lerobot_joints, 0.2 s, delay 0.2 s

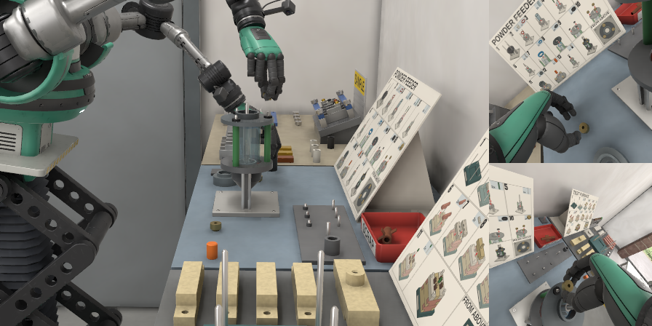R joints 127 0 -110 78 98 -106 135, 501 17 248, -1 0 -100, 40 -92 -1, 13, tips 15 32 124, 24 61 125, 7 61 125, -10 42 56, -22 41 51. L joints 110 63 -122 124 42 -56 79, 487 205 59, 1 1 -100, -100 1 -1, 28, tips 15 -25 124, 24 -68 125, 6 -68 125, -10 -40 66, -21 -39 60. Torso joints 224. Base. Camera 455 -1383 475, 0 97 -26, 100 0 1
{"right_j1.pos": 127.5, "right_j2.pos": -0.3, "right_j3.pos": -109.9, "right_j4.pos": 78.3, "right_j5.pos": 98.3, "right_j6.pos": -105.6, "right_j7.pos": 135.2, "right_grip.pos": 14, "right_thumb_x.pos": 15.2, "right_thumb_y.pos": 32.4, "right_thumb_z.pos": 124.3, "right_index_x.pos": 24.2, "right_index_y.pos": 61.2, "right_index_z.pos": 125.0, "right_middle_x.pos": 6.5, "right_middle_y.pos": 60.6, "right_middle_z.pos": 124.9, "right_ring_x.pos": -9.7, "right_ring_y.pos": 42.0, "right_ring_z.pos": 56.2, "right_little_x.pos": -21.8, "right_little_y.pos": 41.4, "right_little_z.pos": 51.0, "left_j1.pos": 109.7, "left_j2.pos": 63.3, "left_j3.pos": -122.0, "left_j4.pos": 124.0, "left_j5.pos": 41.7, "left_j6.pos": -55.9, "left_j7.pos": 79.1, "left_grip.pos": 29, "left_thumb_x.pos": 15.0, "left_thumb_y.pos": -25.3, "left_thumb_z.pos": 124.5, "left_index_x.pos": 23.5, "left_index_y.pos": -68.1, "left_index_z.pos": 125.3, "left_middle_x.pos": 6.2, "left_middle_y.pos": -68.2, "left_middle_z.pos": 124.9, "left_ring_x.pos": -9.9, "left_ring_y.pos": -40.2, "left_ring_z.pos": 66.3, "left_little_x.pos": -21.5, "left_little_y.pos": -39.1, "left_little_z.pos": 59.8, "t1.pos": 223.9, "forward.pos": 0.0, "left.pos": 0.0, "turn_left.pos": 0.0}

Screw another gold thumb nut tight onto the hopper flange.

{"right_j1.pos": 125.2, "right_j2.pos": -0.5, "right_j3.pos": -110.7, "right_j4.pos": 78.8, "right_j5.pos": 97.0, "right_j6.pos": -104.0, "right_j7.pos": 136.9, "right_grip.pos": 0, "right_thumb_x.pos": 17.0, "right_thumb_y.pos": 49.4, "right_thumb_z.pos": 119.0, "right_index_x.pos": 22.6, "right_index_y.pos": 52.8, "right_index_z.pos": 122.2, "right_middle_x.pos": 6.1, "right_middle_y.pos": 53.0, "right_middle_z.pos": 121.6, "right_ring_x.pos": -10.6, "right_ring_y.pos": 41.8, "right_ring_z.pos": 55.9, "right_little_x.pos": -21.5, "right_little_y.pos": 41.4, "right_little_z.pos": 50.9, "left_j1.pos": 109.7, "left_j2.pos": 63.3, "left_j3.pos": -122.0, "left_j4.pos": 124.0, "left_j5.pos": 41.7, "left_j6.pos": -55.8, "left_j7.pos": 79.1, "left_grip.pos": 29, "left_thumb_x.pos": 15.1, "left_thumb_y.pos": -25.4, "left_thumb_z.pos": 124.5, "left_index_x.pos": 23.5, "left_index_y.pos": -67.3, "left_index_z.pos": 125.6, "left_middle_x.pos": 6.2, "left_middle_y.pos": -67.5, "left_middle_z.pos": 125.4, "left_ring_x.pos": -9.9, "left_ring_y.pos": -40.3, "left_ring_z.pos": 66.9, "left_little_x.pos": -21.1, "left_little_y.pos": -38.4, "left_little_z.pos": 59.8, "t1.pos": 224.0, "forward.pos": -0.1, "left.pos": 0.0, "turn_left.pos": 0.0}
